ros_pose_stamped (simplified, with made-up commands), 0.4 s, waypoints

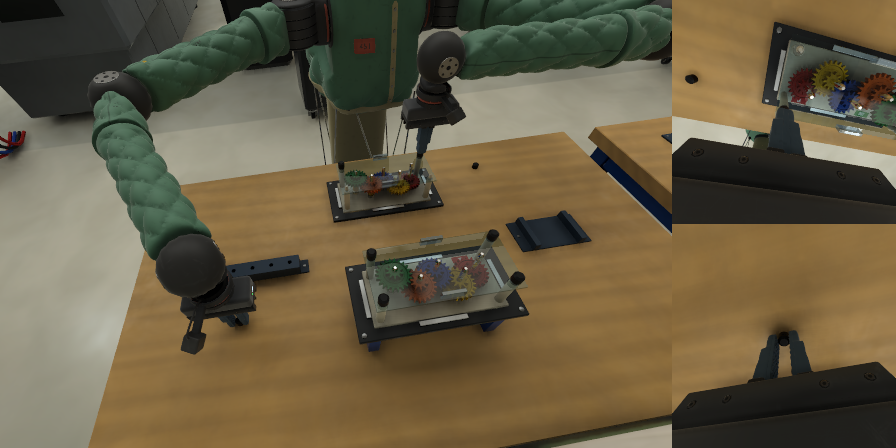R 875 -479 19, 0 0 -100, -4 -100 0, 15. L 572 -7 108, 1 0 -100, -4 -100 0, 0. Camera 1126 -302 587, -61 8 -79, 19 98 -5
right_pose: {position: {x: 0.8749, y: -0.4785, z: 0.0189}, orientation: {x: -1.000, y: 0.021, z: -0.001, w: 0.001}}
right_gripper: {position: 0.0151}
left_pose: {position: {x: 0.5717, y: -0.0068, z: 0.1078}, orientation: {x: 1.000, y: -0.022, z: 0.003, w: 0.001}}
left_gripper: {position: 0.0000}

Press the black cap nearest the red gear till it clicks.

right_pose: {position: {x: 0.8752, y: -0.4788, z: 0.0171}, orientation: {x: -1.000, y: 0.021, z: 0.001, w: 0.001}}
right_gripper: {position: 0.0000}
left_pose: {position: {x: 0.5715, y: -0.0062, z: 0.0976}, orientation: {x: 1.000, y: -0.022, z: -0.001, w: -0.001}}
left_gripper: {position: 0.0003}
